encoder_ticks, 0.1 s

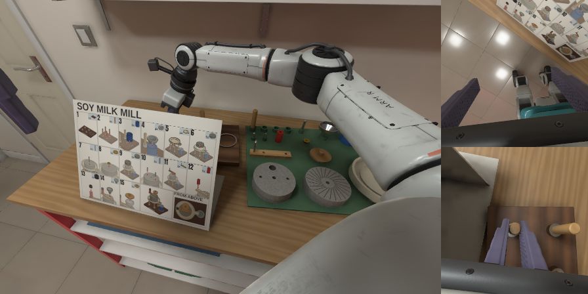R joints 95 27 -97 62 104 -63 -16, 667 -133 128, 28 32 -90, 74 -67 -1, 19. L joints 146 27 -116 86 -43 98 -129, 416 145 373, 0 0 -100, 0 -100 0, 128. Torso joints 401. Base. Head -30 43. Camera 142 -42 496, 63 -37 -68, -50 -87 0
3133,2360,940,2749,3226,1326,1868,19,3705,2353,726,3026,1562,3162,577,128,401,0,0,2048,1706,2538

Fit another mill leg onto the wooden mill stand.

3126,2361,940,2750,3222,1333,1868,0,3705,2353,726,3025,1562,3162,577,128,402,0,0,2048,1706,2538
